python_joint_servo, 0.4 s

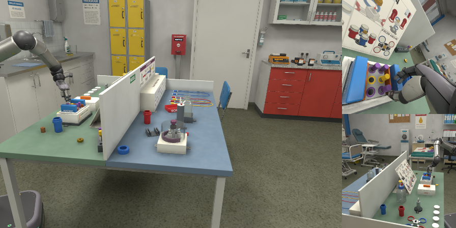R joints 122 11 47 102 -81 -84 151, 469 -68 134, 1 -1 -100, 27 -96 1, 26, tips 12 20 105, 20 58 106, 5 59 105, -9 34 55. Torso joints 819. Base. Camera 471 -1561 560, 39 85 -34, 91 -40 3
arm.servo_j([2.136, 0.186, 0.813, 1.780, -1.418, -1.473, 2.633])
arm.gripper.move(0.026)
arm.move_thumb(0.012, 0.020, 0.105)
arm.move_index(0.020, 0.058, 0.106)
arm.move_middle(0.005, 0.059, 0.105)
arm.move_ring(-0.009, 0.034, 0.055)
torso.move(0.819)
base.move(0.000, 0.000, 0.000)

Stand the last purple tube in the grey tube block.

arm.servo_j([2.176, 0.267, 0.792, 1.808, -1.454, -1.467, 2.558])
arm.gripper.move(0.040)
arm.move_thumb(0.012, 0.013, 0.105)
arm.move_index(0.019, 0.065, 0.105)
arm.move_middle(0.005, 0.066, 0.105)
